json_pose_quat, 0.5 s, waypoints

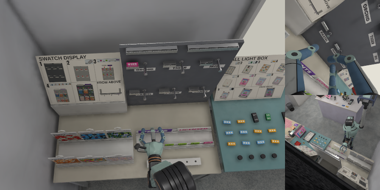R 548 133 274, 98 0 -21, 10 -87 49, 50, tips 0 -49 147, -6 -3 134, -38 22 147. Base. Camera 207 200 1425, 41 -2 -91, -5 -100 0
{"arm": {"position": [0.548, 0.133, 0.274], "rotation": [0.163, 0.751, 0.202, 0.607], "gripper": 0.050, "thumb": [0.000, -0.049, 0.147], "index": [-0.006, -0.003, 0.134], "middle": [-0.038, 0.022, 0.147]}, "base": [0.000, 0.000, 0.000]}

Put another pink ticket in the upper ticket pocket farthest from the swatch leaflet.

{"arm": {"position": [0.514, 0.106, 0.087], "rotation": [0.166, 0.743, 0.200, 0.617], "thumb": [0.000, -0.050, 0.147], "index": [-0.005, -0.003, 0.134], "middle": [-0.037, 0.022, 0.147]}}
